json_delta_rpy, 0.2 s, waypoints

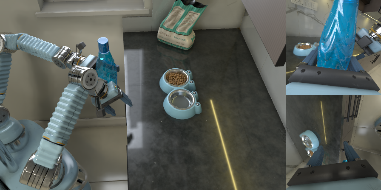R 347 -378 960, 42 -27 -87, -71 49 -50, 64. L 413 -261 999, 25 -97 0, -97 -25 0, 80. Camera -105 -872 1823, 49 42 -77, 66 -75 1

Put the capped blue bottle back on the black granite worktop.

{"right": {"position": {"x": 0.3, "y": 0.2, "z": -0.1}, "rotation": {"roll": 0.0, "pitch": 0.1, "yaw": 0.0}}, "left": {"position": {"x": 32.4, "y": -39.8, "z": 5.1}, "rotation": {"roll": -0.3, "pitch": -0.3, "yaw": 4.0}, "grip": 0.75}}
